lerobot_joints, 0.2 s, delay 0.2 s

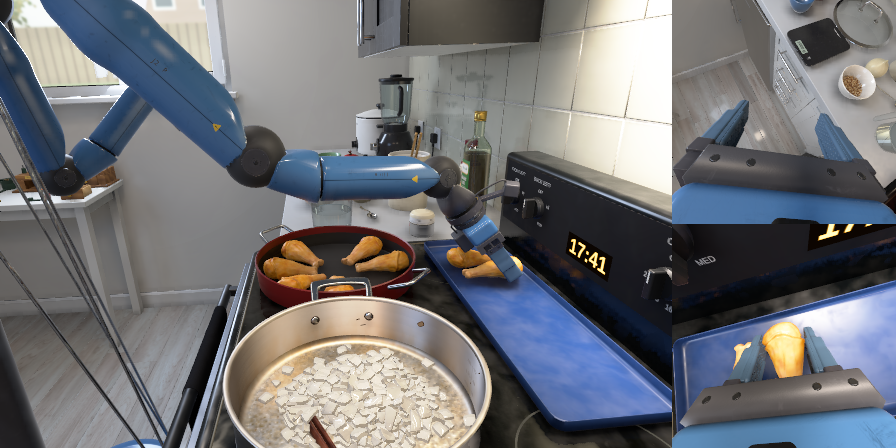R joints 37 34 52 -9 -50 -165, 612 -647 32, 41 -46 -79, -75 -67 0, 54. L joints -5 4 132 -9 -94 -170, 537 212 219, 66 10 -75, 16 -99 0, 94. Torso joints 801. Base. Camera -132 -892 388, 69 63 -34, 67 -75 -3
{"right_j1.pos": 36.7, "right_j2.pos": 34.4, "right_j3.pos": 52.0, "right_j4.pos": -9.2, "right_j5.pos": -49.5, "right_j6.pos": -164.8, "right_grip.pos": 58, "left_j1.pos": -4.8, "left_j2.pos": 3.9, "left_j3.pos": 131.5, "left_j4.pos": -9.2, "left_j5.pos": -94.5, "left_j6.pos": -170.3, "left_grip.pos": 100, "t1.pos": 801.2, "forward.pos": 0.0, "left.pos": 0.0, "turn_left.pos": 0.0}

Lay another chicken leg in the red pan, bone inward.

{"right_j1.pos": 36.6, "right_j2.pos": 32.1, "right_j3.pos": 64.3, "right_j4.pos": -8.2, "right_j5.pos": -59.5, "right_j6.pos": -166.6, "right_grip.pos": 54, "left_j1.pos": -4.8, "left_j2.pos": 3.9, "left_j3.pos": 131.5, "left_j4.pos": -9.2, "left_j5.pos": -94.5, "left_j6.pos": -170.3, "left_grip.pos": 100, "t1.pos": 801.2, "forward.pos": 0.0, "left.pos": 0.0, "turn_left.pos": 0.0}
